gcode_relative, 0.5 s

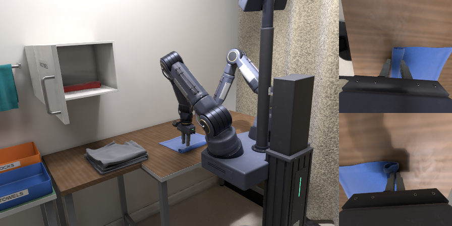R 430 -113 19, 14 1 -99, -99 -7 -14, 5. L 416 107 60, 9 1 -100, 99 6 9, 27. Base. Camera -726 942 665, 81 -52 -28, -55 -83 -6

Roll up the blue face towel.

T1 G91 G1 X0.0 Y0.0 Z0.0 A0.0 B0.0 C0.0 S5.7
T2 G91 G1 X-2.3 Y1.3 Z-23.7 A-0.3 B-0.8 C0.4 S27.2
